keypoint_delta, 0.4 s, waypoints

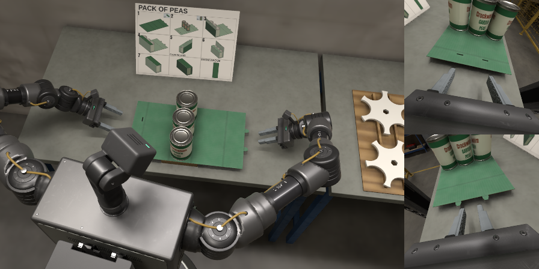R 285 1305 773, -82 56 9, 11 0 99, 27. L -276 1306 833, 83 56 -9, -10 0 -99, 73. Base. Camera 2227, 4 86 51, 100 -4 0

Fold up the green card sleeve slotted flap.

R500500499499501501500501501 L506515499 B500500500
